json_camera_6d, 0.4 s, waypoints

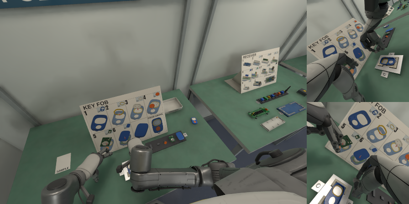R -98 273 676, 0 70 72, -36 -67 65, 3, tips 17 37 123, 19 64 124, 7 48 74, -11 45 65. L -237 307 617, 5 54 84, -24 82 -51, 104, tips 9 10 133, 26 -113 135, 7 -113 135, -10 -43 72. Base. Camera 1522, 0 -70 -72
{"right": {"position": [-0.098, 0.273, 0.676], "rotation": [-0.935, 0.253, -0.249, -0.356, -0.672, 0.650], "gripper": 0.003, "thumb": [0.017, 0.037, 0.123], "index": [0.019, 0.064, 0.124], "middle": [0.007, 0.048, 0.074], "ring": [-0.011, 0.045, 0.065]}, "left": {"position": [-0.237, 0.307, 0.617], "rotation": [0.970, 0.177, -0.168, -0.240, 0.825, -0.512], "gripper": 0.104, "thumb": [0.009, 0.010, 0.133], "index": [0.026, -0.113, 0.135], "middle": [0.007, -0.113, 0.135], "ring": [-0.010, -0.043, 0.072]}, "base": [0.000, 0.000, 0.000]}

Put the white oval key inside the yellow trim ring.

{"right": {"position": [-0.104, 0.287, 0.666], "rotation": [-0.934, 0.216, -0.284, -0.349, -0.713, 0.608], "gripper": 0.000, "thumb": [0.016, 0.041, 0.121], "index": [0.019, 0.060, 0.122], "middle": [0.007, 0.047, 0.074], "ring": [-0.011, 0.044, 0.066]}, "left": {"position": [-0.237, 0.307, 0.617], "rotation": [0.970, 0.177, -0.168, -0.240, 0.825, -0.512], "gripper": 0.104, "thumb": [0.009, 0.010, 0.133], "index": [0.026, -0.112, 0.135], "middle": [0.007, -0.113, 0.135], "ring": [-0.010, -0.043, 0.071]}, "base": [0.000, 0.000, 0.000]}
